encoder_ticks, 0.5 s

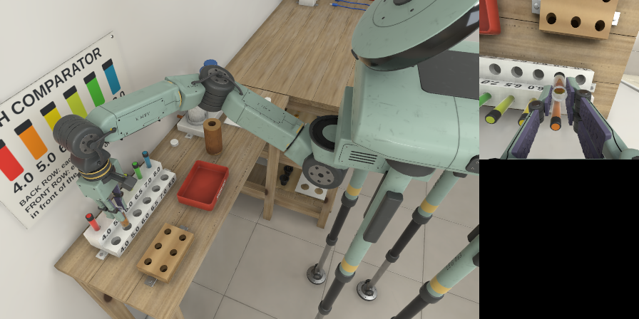R joints 14 112 -83 80 -69 100 -110, 710 269 108, -1 0 -100, 0 100 0, 20. Torso joints 581. Base. Camera 289 616 767, 19 -65 -73, -96 -27 -1
2211,3324,1102,2962,1268,3189,791,20,581,0,0,2048

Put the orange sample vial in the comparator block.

2213,3322,1101,2967,1266,3185,793,0,581,0,0,2048
